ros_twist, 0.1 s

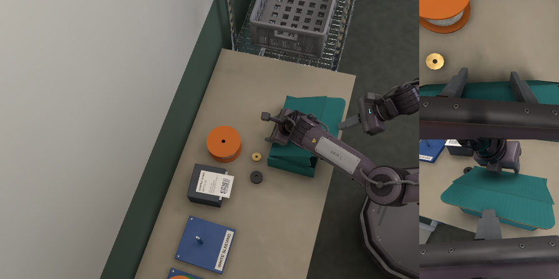R 462 68 185, 65 36 -67, 48 -88 0, 0. L 678 114 70, 47 -14 -87, 4 -98 18, 71. Base. Camera 423 691 1441, 29 -30 -91, -88 -45 -14

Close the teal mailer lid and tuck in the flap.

right_twist: {linear: {x: 0.001, y: -0.002, z: -0.062}, angular: {x: 0.17, y: -0.29, z: 0.02}}
right_gripper: {position: 0.000}
left_twist: {linear: {x: 0.000, y: 0.000, z: 0.000}, angular: {x: 0.00, y: 0.00, z: 0.00}}
left_gripper: {position: 0.070}
cmd_vel: {linear: {x: 0.000, y: 0.000}, angular: {z: 0.00}}
